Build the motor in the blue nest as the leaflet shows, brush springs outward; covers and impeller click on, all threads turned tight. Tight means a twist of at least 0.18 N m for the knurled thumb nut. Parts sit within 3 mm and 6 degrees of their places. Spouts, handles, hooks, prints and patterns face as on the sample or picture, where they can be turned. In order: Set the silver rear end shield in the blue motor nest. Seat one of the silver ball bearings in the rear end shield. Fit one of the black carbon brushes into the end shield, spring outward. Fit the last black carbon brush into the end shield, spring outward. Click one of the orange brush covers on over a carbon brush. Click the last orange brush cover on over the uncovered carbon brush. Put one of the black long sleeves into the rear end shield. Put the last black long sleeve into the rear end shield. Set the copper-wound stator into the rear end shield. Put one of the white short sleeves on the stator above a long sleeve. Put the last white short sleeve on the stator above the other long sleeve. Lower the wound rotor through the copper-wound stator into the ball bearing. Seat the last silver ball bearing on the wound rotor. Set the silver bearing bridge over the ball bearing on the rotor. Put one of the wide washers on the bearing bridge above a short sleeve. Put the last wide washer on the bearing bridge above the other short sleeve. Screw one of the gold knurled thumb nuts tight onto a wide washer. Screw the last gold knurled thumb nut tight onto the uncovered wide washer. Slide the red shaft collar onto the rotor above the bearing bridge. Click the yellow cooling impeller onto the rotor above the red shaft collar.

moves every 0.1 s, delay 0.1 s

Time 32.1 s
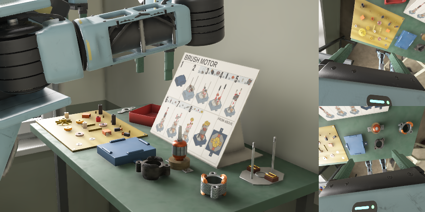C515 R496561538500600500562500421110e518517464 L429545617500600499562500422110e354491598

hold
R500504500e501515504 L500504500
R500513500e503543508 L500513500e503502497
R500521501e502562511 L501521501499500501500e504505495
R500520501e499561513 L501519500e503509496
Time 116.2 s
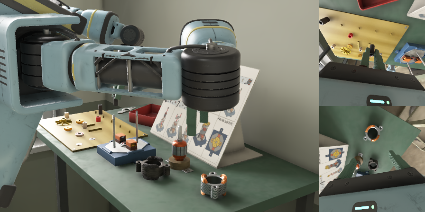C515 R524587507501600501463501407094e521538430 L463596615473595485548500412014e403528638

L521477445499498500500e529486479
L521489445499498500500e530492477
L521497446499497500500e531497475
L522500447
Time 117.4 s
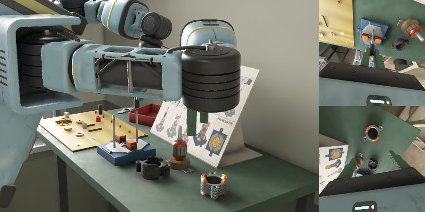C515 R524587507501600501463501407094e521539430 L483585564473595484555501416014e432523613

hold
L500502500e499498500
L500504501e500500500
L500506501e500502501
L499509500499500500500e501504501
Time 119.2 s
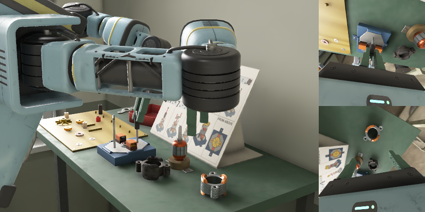C515 R524587507501600501463501407094e521539430 L482605564473595483554500416014e434534613

L500521500
L500513500
hold
L500502500
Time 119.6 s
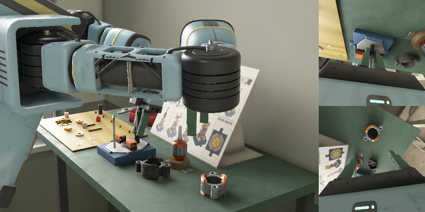C515 R524587507501600501463501407094e521539430 L482613564473595483554500416014e434538612

hold
hold
L500502500500500500510
L500502500501500500508
L500501500
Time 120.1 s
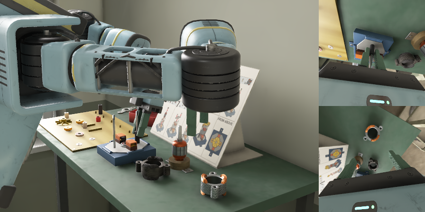C515 R524587507501600501463501407094e521539430 L482614564473595483554500416024e434538612

L500500500500500500500
hold
hold
L500494500
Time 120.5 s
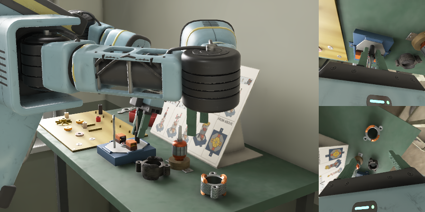C515 R524587507501600501463501407094e521539430 L482614564473595483554500416022e434538612

L500485500
L500471500
L500458500e496474502
L499453502
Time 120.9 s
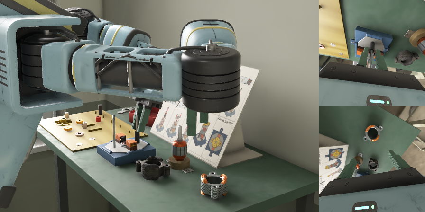C515 R524587507501600501463501407094e521539430 L482605564473595483554500416022e433531613

L497456505
L493469515
L487482530500499500500
L482493544e473493529
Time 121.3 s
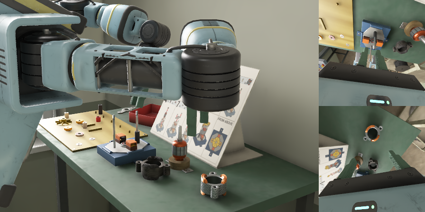C515 R524587507501600501463501407094e521538430 L480589569473595483554500416022e428524619

L478498551500499500500e468495530
L477499554500498500500e465498530
L476500555e464500528
L476500556500499501500e465500524
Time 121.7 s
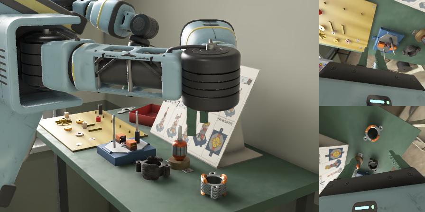C515 R524587507501600501463501407094e521539430 L471588591474595482557500418022e413523631

L477500555500498501500
L477501555501498500504
L476500555
L476501555500499501500e470503513
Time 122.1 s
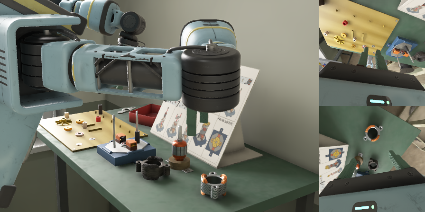C515 R524587507501600501463501407094e521539430 L461588614475595482558500419026e398524640

L476505555500498501500e474502510
L477514555e476506509
L477527555501498500500
L478538552
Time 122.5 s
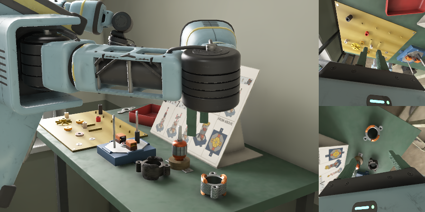C515 R524587507501600501463501407094e521539430 L452590635475595481560500420026e390526643

L480545546
L486541533500499500500
L492529519
L497515508501500500500e503505500
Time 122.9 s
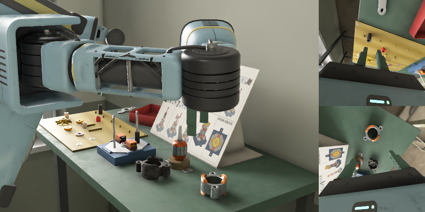C515 R524587507501600501463501407094e521539430 L443609655475595480562500421026e385537645

L500506502e502498499
Le501499500
hold
hold
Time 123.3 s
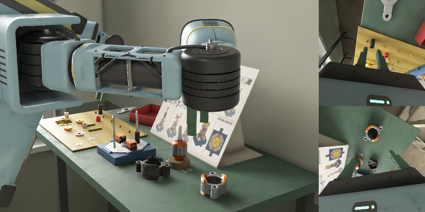C515 R524587507501600501463501407094e521539430 L443611656475595481562500421026e386536645

L500501500
L500507500
L500513500
L500516500
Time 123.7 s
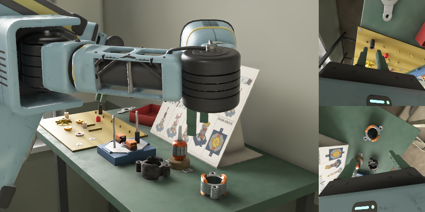C515 R524587507501600501463501407094e521539430 L443613656475595481562500421026e386537645

L500514500
L500509500
L500505500
hold
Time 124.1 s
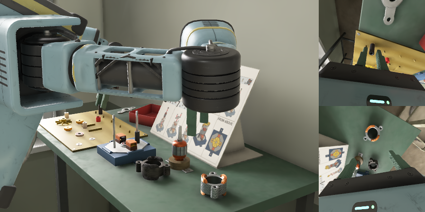C515 R524587507501600501463501407094e521539430 L443618656475595481562500421026e387541645

L501500500
L501500500500500500485
hold
hold
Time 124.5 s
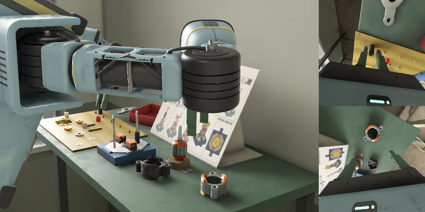C515 R524587507501600501463501407094e521539430 L443619656475595481562500421013e387541645

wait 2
L500500500500500500497
L500500500500500500497
L500500500500500500497
L500500500500500500497
L500499500500500500497
L500493500500500500497
L500484499500499500497
L501470494500498500497e494483501
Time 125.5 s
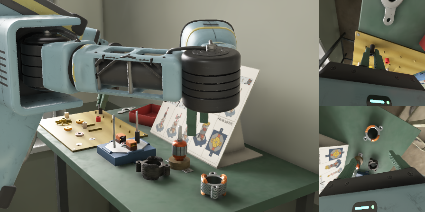C515 R524587507501600501463501407094e521539430 L443617656475595481562500421013e386539645

L502458486500496500497e491476501
L506450472500491500497e491475501
L509449457500486500497e491476500
L512454448500482500497e493478499
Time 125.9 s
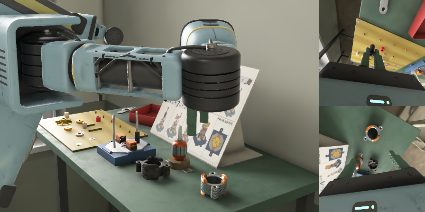C515 R524587507501600501463501407094e521539430 L445599647477595479569501428013e382529645

L513463444499481500497e497481497
L513480441499480500506e503486497
L514491441499480500500
L514496441499480500500
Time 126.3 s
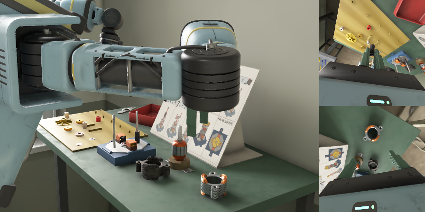C515 R524587507501600501463501407094e521539430 L450586623484595474587501450013e383522644

L514500441499480500500
L514500441500480499500e516492494
L514500442500480499500e519489492
L514500442499480500500e523489490
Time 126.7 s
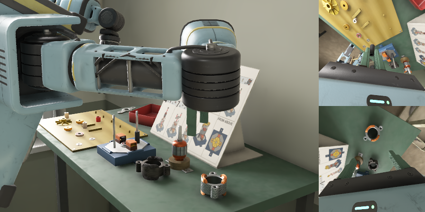C515 R524587507501600501463501407094e521539430 L456585598492595471597501477013e390519641

L514501442499480500500e527488487
L514501442499480500500e531487483
L514500442499480500500e532484480
L513499444499481499500e533484476
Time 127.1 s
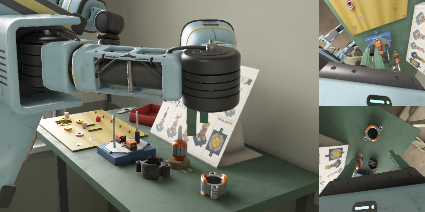C515 R524587507501600501463501407094e521539430 L461585577500595470600501503013e399515637

L512500450500483499500e531483474
L508501463499487500500
L505499477499492500500
L502500489499496500500
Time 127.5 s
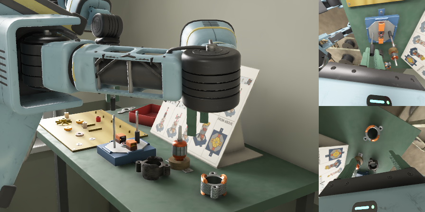C515 R524587507501600501463501407094e521539430 L466586555508595471596501528013e413508626

hold
hold
hold
L500501501
L500503501
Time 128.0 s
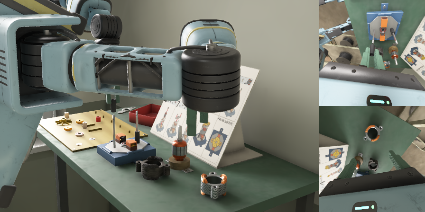C515 R524587507501600501463501407094e521539430 L466586554508595470595501530013e414508625

L500507500
L500509500
L500508500
L500505500
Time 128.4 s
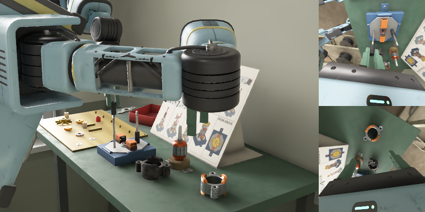C515 R524587507501600501463501407094e521539430 L466588554508595470595501530013e414509625

hold
hold
hold
L500504500
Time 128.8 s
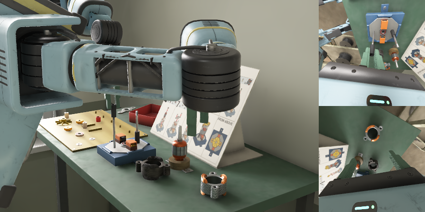C515 R524587507501600501463501407094e521539430 L466589554508595471595501530013e415509625

L500509500
L500518500
L500526500e508510498
L500533500e510512497
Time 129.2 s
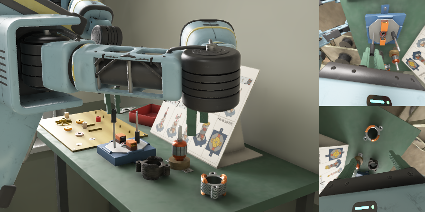C515 R524587507501600501463501407094e521539430 L466595554508595471595501530013e416511625

L500534500
L500533500
L500529500
L500521501
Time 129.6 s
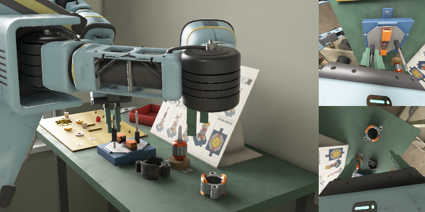C515 R524587507501600501463501407094e521539430 L466609554508595471595501530013e420518624

L500513501
L500506500
hold
hold
L499502500500500500510
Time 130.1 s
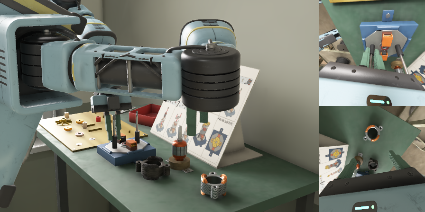C515 R524587507501600501463501407094e521539430 L466613554509595470595501530013e422522624

L499502500500500500508
hold
hold
hold
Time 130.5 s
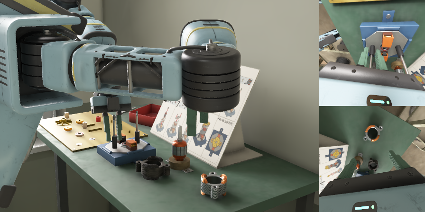C515 R524587507501600501463501407094e521539430 L466614554509595470595501530021e422522624

hold
R500500500500501500485 L500498500
R501500499500504500500 L500489500
R503500498500509500500 L500477500
R506500495500522500500 L500462500e490475500
